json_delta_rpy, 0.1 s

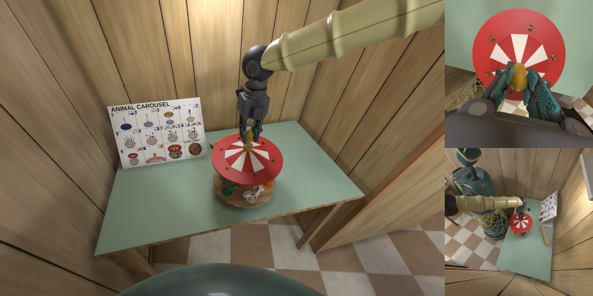R 616 -66 292, 0 1 -100, 25 -97 0, 27. Base. Head 3 43. Camera 133 3 674, 73 3 -68, 5 -100 0

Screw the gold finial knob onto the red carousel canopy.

{"arm": {"position": {"x": -0.1, "y": -0.1, "z": -3.0}, "grip": 0.00}}
